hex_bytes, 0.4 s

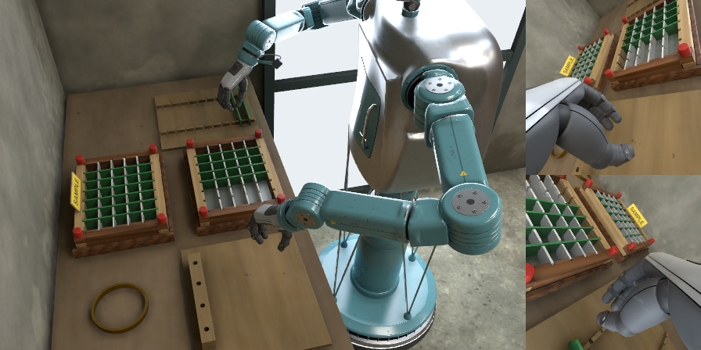R -90 953 1314, -3 100 0, -81 -3 -59, 12, tips 15 34 124, 21 60 126, 4 61 125. L 17 927 764, 0 100 0, 80 0 -60, 33, tips 15 -23 124, 21 -71 125, 4 -71 126. Base. Camera 1065, 0 69 73, 100 0 0

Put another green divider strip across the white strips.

58767682483E828BACE04800800800800800800800800800800800800800800800A5E800800800800800800800800800800800800
